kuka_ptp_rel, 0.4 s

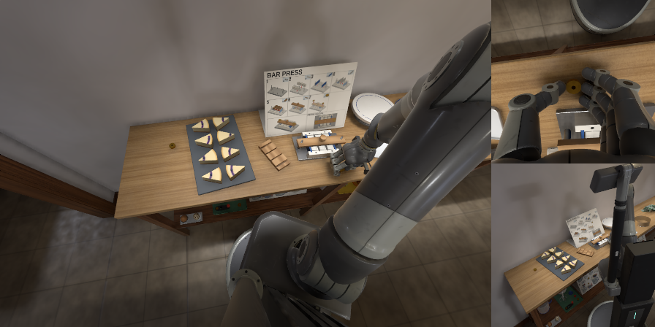R joints 6 28 -10 121 1 38 -143, 500 -109 23, 0 2 -100, -32 95 2, 27, tips 0 -26 175, 30 23 177, 0 25 178, -30 23 177. Torso joints 785. Base. Camera 0 178 755, 44 16 -88, 34 -94 0

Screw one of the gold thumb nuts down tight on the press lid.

PTP_REL {A1 -0.22, A2 -1.69, A3 -0.30, A4 0.09, A5 -1.13, A6 1.81, A7 0.02}
GRIP(12.1)
SET_thumb({thumb_x 0.0, thumb_y 2.1, thumb_z 0.5})
SET_index({index_x 0.0, index_y -2.3, index_z -0.1})
SET_middle({middle_x 0.0, middle_y -1.2, middle_z -0.6})
SET_ring({ring_x 0.0, ring_y -2.1, ring_z -0.1})
